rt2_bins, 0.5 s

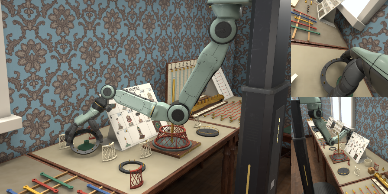R 595 326 819, -2 0 -100, 65 76 -1, 115, tips 20 -18 144, 28 133 145, 5 132 147, -16 124 145. Base. Camera -461 1250 1348, 59 -78 -22, -80 -60 1

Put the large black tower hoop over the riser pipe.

0 128 128 155 128 128 128 0 128 128 128 128 128 128 128 128 128 128 128 128 128 128 128
